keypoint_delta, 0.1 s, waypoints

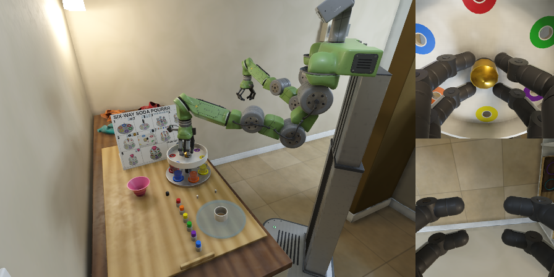R 274 526 1618, 0 100 0, -95 0 -32, 34, tips 19 -25 130, 18 25 130, -18 24 130, -18 -25 130. L -108 579 965, 1 100 0, 19 0 98, 18, tips 18 17 146, 18 -17 146, -18 -17 147, -18 17 147. Base. Camera 719, -1 46 89, 100 1 0

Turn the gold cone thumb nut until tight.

R499500500506500503498501500t500499500i500501500m500499499r500500500 L500502500498500494503500505t500497500i500503500m500504500r500496500 B501500500
